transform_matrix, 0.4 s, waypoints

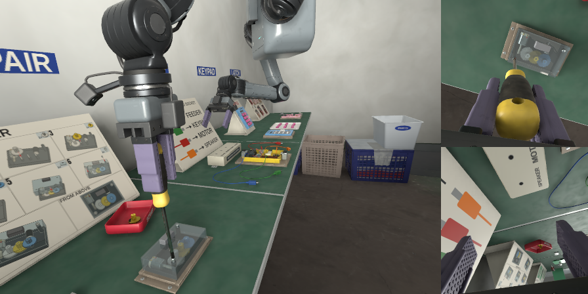R 292 50 160, 35 51 -79, -82 58 0, 94. L 394 700 190, 0 0 -100, -29 -96 0, 36. Base. Camera 309 1042 320, -3 -97 -25, -100 5 -7
right matrix: -0.455 -0.817 0.354 0.292 -0.641 0.577 0.506 0.050 -0.618 0.003 -0.786 0.160; gripper: 0.094
left matrix: 0.956 -0.292 0.002 0.394 -0.292 -0.956 -0.003 0.700 0.003 0.002 -1.000 0.190; gripper: 0.036
base: 0.000 0.000 0.000

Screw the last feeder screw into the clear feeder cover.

right matrix: -0.455 -0.817 0.354 0.291 -0.642 0.577 0.506 0.049 -0.617 0.003 -0.787 0.160
left matrix: 0.352 -0.936 -0.003 0.392 -0.936 -0.352 0.003 0.699 -0.004 0.002 -1.000 0.186; gripper: 0.000
